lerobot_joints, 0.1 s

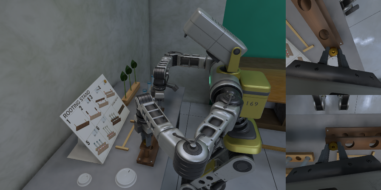R joints 88 14 -84 106 -91 96 -100, 355 13 119, 1 0 -100, -21 98 0, 26. L joints 92 71 -88 123 -87 93 100, 357 282 120, -1 0 -100, -74 67 1, 26. Torso joints 355. Base. Camera 171 854 722, 27 -81 -52, -96 -29 -4
{"right_j1.pos": 87.6, "right_j2.pos": 13.9, "right_j3.pos": -83.9, "right_j4.pos": 105.8, "right_j5.pos": -91.0, "right_j6.pos": 95.8, "right_j7.pos": -100.2, "right_grip.pos": 24, "left_j1.pos": 91.5, "left_j2.pos": 71.1, "left_j3.pos": -87.6, "left_j4.pos": 123.1, "left_j5.pos": -87.2, "left_j6.pos": 93.2, "left_j7.pos": 100.1, "left_grip.pos": 24, "t1.pos": 354.7, "forward.pos": 0.0, "left.pos": 0.0, "turn_left.pos": 0.0}

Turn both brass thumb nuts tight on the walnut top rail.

{"right_j1.pos": 86.5, "right_j2.pos": 13.9, "right_j3.pos": -82.6, "right_j4.pos": 105.9, "right_j5.pos": -91.5, "right_j6.pos": 96.6, "right_j7.pos": -71.2, "right_grip.pos": 0, "left_j1.pos": 90.8, "left_j2.pos": 71.0, "left_j3.pos": -86.6, "left_j4.pos": 123.1, "left_j5.pos": -87.8, "left_j6.pos": 93.3, "left_j7.pos": 71.2, "left_grip.pos": 0, "t1.pos": 354.3, "forward.pos": 0.1, "left.pos": 0.0, "turn_left.pos": 0.0}
